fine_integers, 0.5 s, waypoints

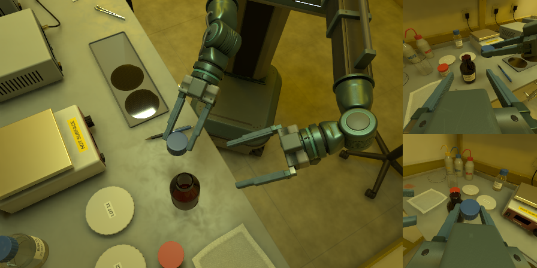R 749 -80 156, 90 -13 -42, -15 -99 -1, 46. L 766 55 161, 40 -83 -40, -90 -43 0, 80. Camera 1004 25 743, -43 -9 -90, -28 96 4
74915,-7955,15617,25753,-2015,16511,4576,76642,5532,16113,18818,-11903,12414,8000

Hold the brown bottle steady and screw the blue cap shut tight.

79222,-5421,17258,25888,3211,18122,3577,81483,2493,10737,16805,-16802,8168,8000
